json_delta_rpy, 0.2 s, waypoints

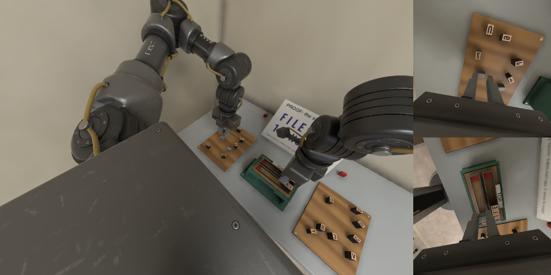R 384 17 133, 0 0 -100, 100 7 0, 17. L 408 304 58, 0 0 -100, 11 -99 0, 21. Base. Camera 97 56 550, 38 45 -81, 77 -64 0

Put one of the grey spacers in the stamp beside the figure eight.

{"right": {"position": {"x": 0.1, "y": 0.2, "z": -12.1}, "grip": 0.00}, "left": {"position": {"x": 0.1, "y": 0.2, "z": -9.2}, "rotation": {"roll": 0.0, "pitch": 0.0, "yaw": -0.5}, "grip": 0.23}}
